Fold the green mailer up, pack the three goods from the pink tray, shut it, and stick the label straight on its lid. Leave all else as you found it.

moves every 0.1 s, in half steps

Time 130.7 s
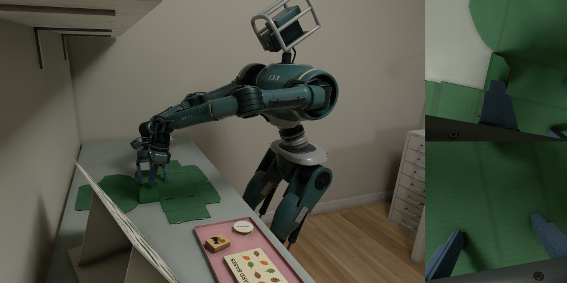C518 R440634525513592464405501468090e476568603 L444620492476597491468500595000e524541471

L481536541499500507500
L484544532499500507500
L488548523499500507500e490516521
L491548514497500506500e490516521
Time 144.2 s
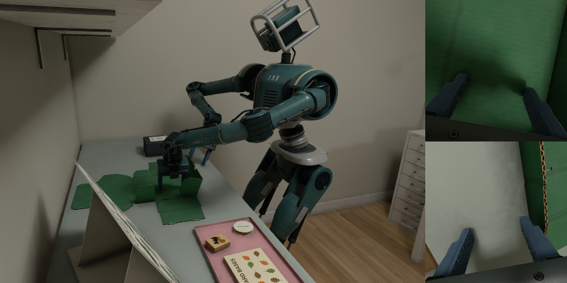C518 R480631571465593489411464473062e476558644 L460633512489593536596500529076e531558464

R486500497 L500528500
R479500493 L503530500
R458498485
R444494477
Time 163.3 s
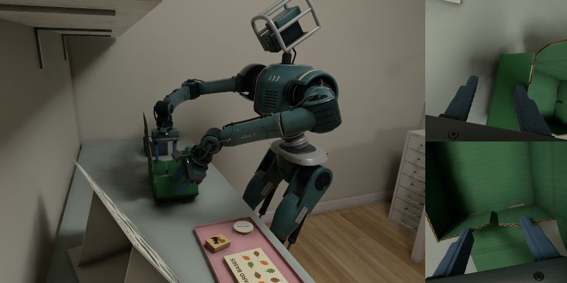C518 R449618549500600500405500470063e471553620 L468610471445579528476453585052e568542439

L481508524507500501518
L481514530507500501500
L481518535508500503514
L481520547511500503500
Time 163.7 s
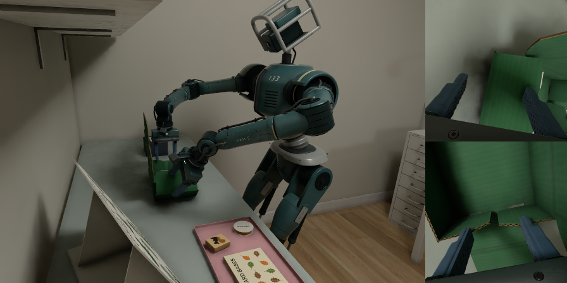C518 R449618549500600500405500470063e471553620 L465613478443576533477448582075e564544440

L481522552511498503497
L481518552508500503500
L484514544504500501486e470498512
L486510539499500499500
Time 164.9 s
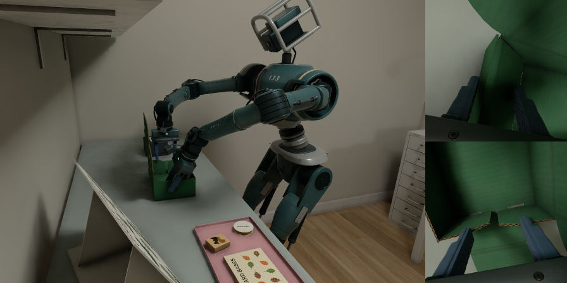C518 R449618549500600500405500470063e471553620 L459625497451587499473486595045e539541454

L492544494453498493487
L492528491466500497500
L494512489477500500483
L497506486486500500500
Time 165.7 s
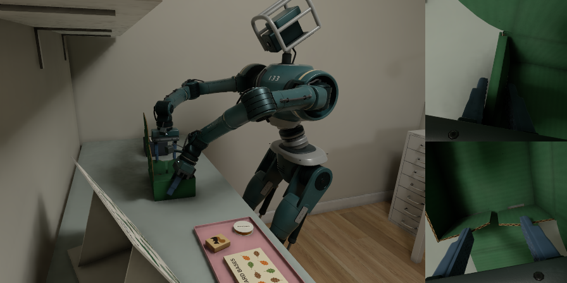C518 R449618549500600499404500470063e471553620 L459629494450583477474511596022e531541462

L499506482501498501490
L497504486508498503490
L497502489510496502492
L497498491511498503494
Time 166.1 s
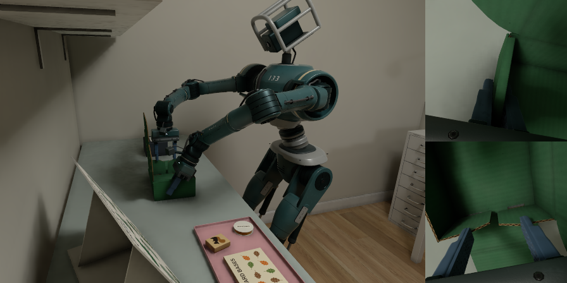C518 R449618549500600499404500470063e471553620 L459629493448584484474502596010e534542459

L497496491510498504495e513494487
L496498490504498501495e506494494
L496496493503498500495
L497496491503498500495
hold
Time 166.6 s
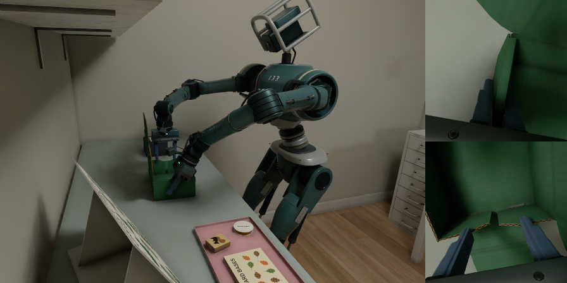C518 R449618549500600499405500470063e471553620 L459628493447584486473499596009e535541458

L499500493503498500506
R503524506 L499510493
R503516506 L499520493
R504502507 L499526493499498499500
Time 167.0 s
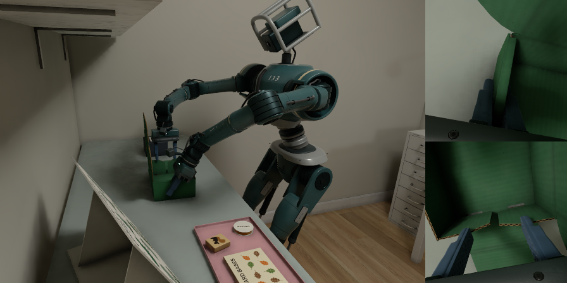C518 R450618549501600500405501470065e471553620 L459629493447584486473499596010e535542458

R506486506503502497460 L499536493
R503466503501512499460 L500538494
R501454504500524500460 L501540493499498499500
R496468516500540500460 L501540493
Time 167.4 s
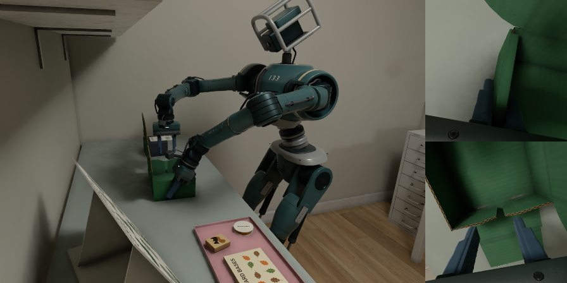C518 R451610551501600500401501483042e470550622 L459631493448584485473500596010e534544459

R490490527501552499460
R486500537501556499462e502492537
R483502545500556500500
R480502554500558500500
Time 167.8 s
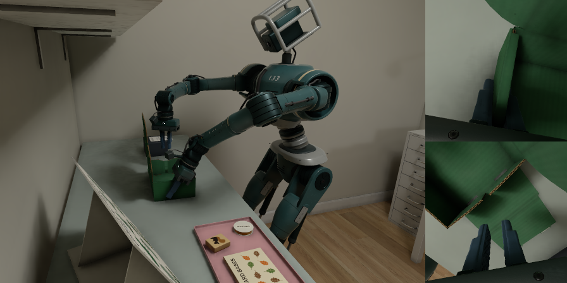C518 R448609560500600500403500526012e471549630 L459632493448584485473500596009e534544459

R480504556500558497500
R478504558500556497500
R477506559501556499500
R470516566501556499500
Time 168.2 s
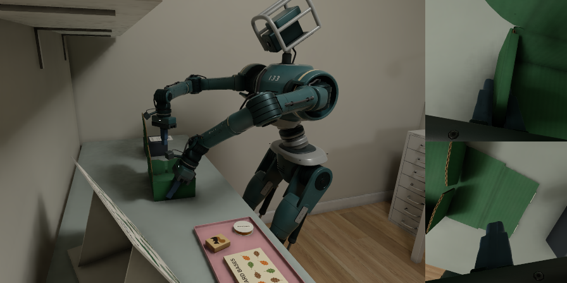C518 R444610574500600500424500565000e473549641 L459632493448584486473500596009e534544459

R465526573501556499500e517504548
R460536579500558500500e518504547
R460538576500554500500e518508541
R473526546501532499500e512504527
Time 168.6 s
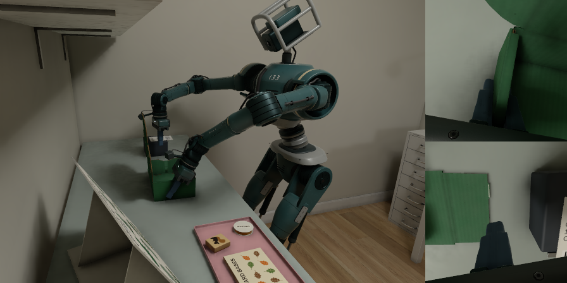C518 R437616591500600500456500590000e477551651 L459632493448584486473500596009e534544459

R489508514
R496502499500500500500
R497502497
R496510499
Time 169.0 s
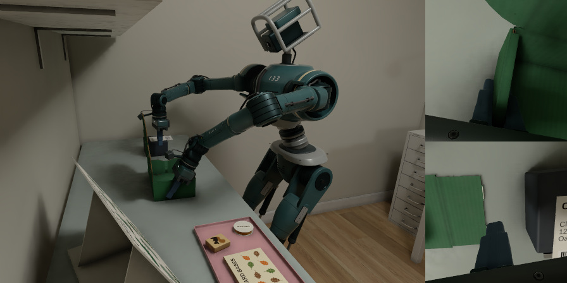C518 R436617591500600500457500590000e478551652 L459632493448584486473500596009e534544459

R494544497501496499500
R492578497503492497500
R492580497500492497500
R494562497500492497500
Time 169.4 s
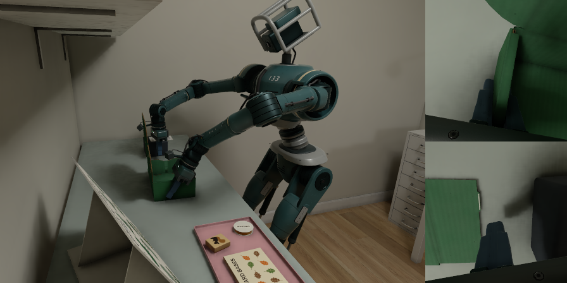C518 R435631591502600500452501588000e477556649 L459632493448584486473500596009e534544459

R497544497
R497530494
R500516492
R502506484
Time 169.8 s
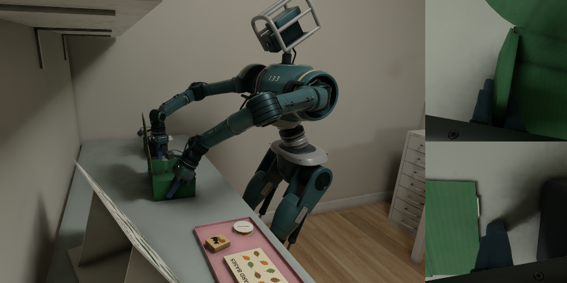C518 R436635590502600501451500587000e477559647 L459632493448584486473500596009e534544459

R503504480
R503504480
R500500486499500501500
R499496493497500506500
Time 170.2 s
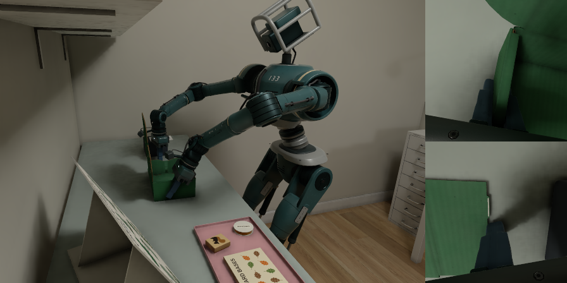C518 R437635588500600501451500587000e477560646 L459632493448584486473500596009e534544459

R497494494493500521500
R497492494488500539500
R497492494487498547500e525492554
R499492493484500544500e525494548
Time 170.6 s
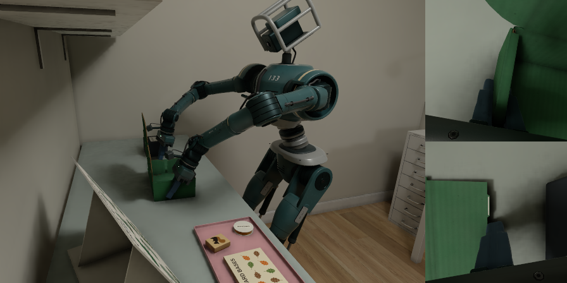C518 R436633588471595493452492587000e480558655 L459632493449585485473500596009e534544459

R500492494481512527500e519498534
R501492493480522508500
R501492493480526500500
R501494493482524498500
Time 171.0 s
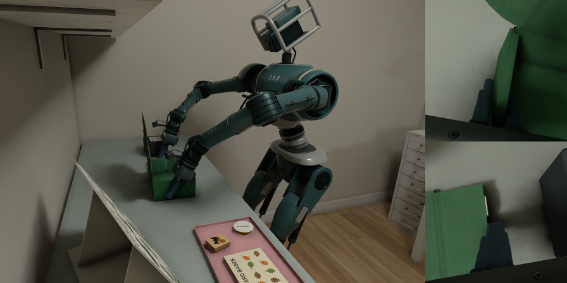C518 R437631587461591485468502595000e484558661 L459632493449585485473500596009e534544459

R501500496487514498500
hold
hold
R501492493483500497500
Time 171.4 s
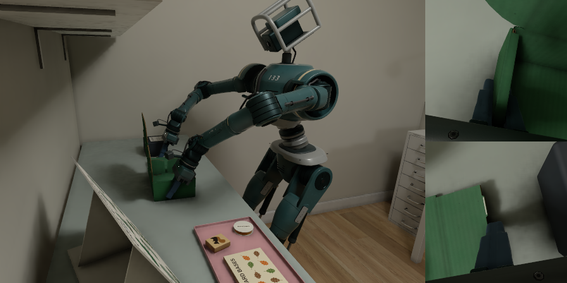C518 R437631587461590482472507596000e485559662 L459632493449585485473500596009e534544459

R502480490468500493500
R503472486468500493500
R504468482472500494500
R504466479475500494500
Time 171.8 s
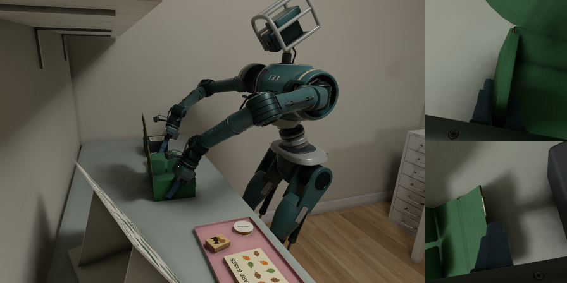C518 R438624584464585461473530592000e489557669 L459632493449585486473500596009e534544459

R504466476477500494500
R506464472482498496500
R509464469487498496513
R507468470490500496500
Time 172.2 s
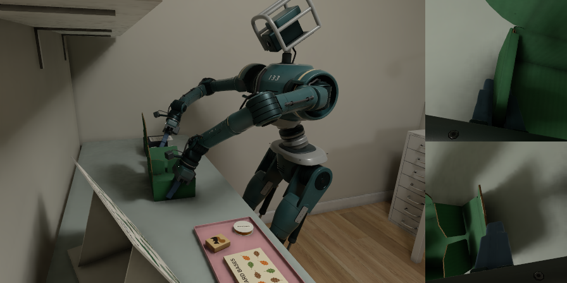C518 R440616579467581451475542587000e491555671 L459632493449585486473500596009e534544459

R503472475492500497527
R502476476
R500482475499498499540
R499490473499498499500
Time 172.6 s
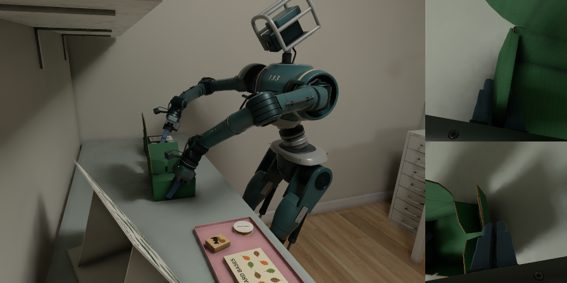C518 R441610574468579448474545585009e489555669 L459632493449585486473500596009e534544459

R499496473499500499540
R497502472496500499540e487500484
R497508469494500497540
R500514466492500497535
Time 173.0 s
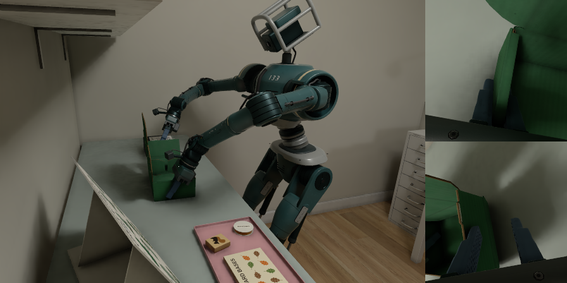C518 R441610568469578445475549584045e487555666 L459632493449585486473500596009e534544459

R506518458490500496535
R510522451490500496500
R512522444489500497513
R512520446492500497500
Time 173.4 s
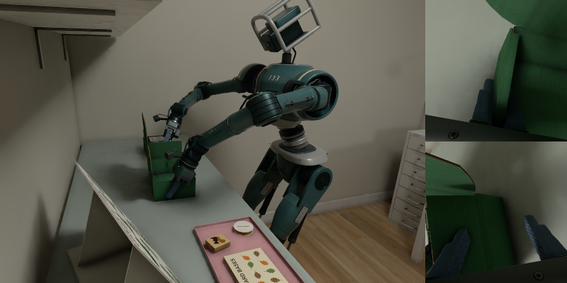C518 R444614557470574439476556579071e484560661 L459632493449585486473500596009e534544459

R510514453496500499488
R509512458501500499500
R507516462506500500488
R507516462511500503500e481504460
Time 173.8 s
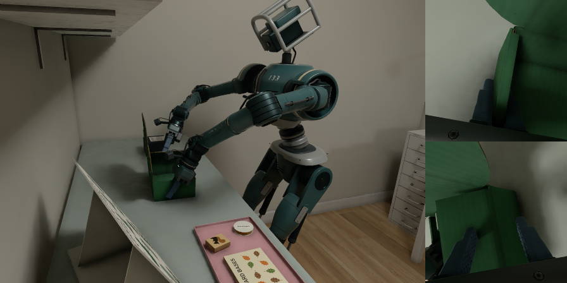C518 R446616549470574440476555580050e481564654 L459632493449585486473500596009e534544459

R506522469521500504495
R506526475532498507500
R503532486542498509500
R499538493547500513500
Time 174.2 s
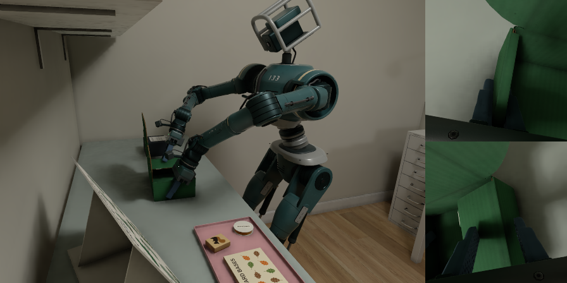C518 R448621545464584460473532591048e476564642 L459632493449585486473500596009e534544459

R497544494547502516496
R493548496545502517500
R490546498544502519488
R490530504532500516500e495498446
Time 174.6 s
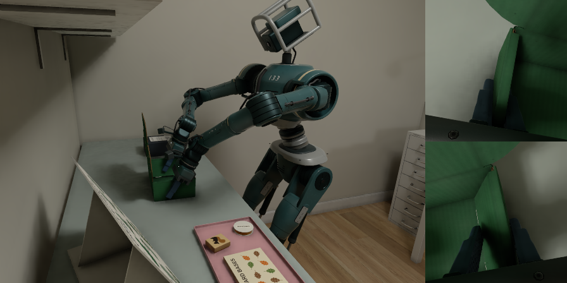C518 R447628545451587488472497596034e474565625 L459632493449585486473500596009e534544459

R490516504518500510484
R490512510510500507500
R489510514508498506490
R487510518513500507490
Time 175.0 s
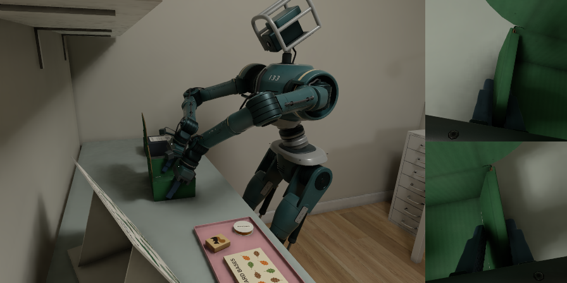C518 R446628546447585491470491595027e473564623 L459632493449585486473500596009e534544459

R486510522514502509490
R486510520507504504490
R486510517500506500490
R489508514496504499490
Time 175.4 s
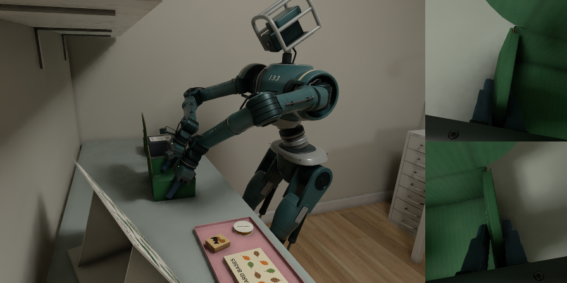C518 R446628547447584489470494595017e473564625 L459632493449585486473500596009e534544459

R489504511493504499491
R489502508492504497492
R490498507492502497494
R491498506496502499495
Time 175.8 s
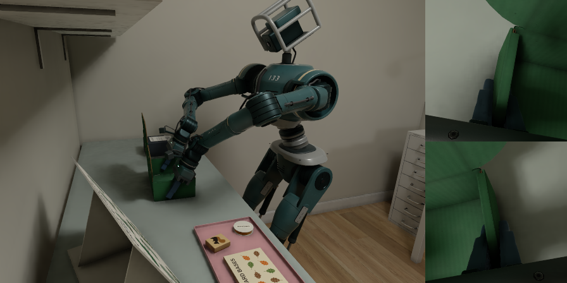C518 R445628548448584484471501596010e474565629 L459632493449585486473500596009e534544459

R491498506497502500495
R491498506497500500495
hold
hold
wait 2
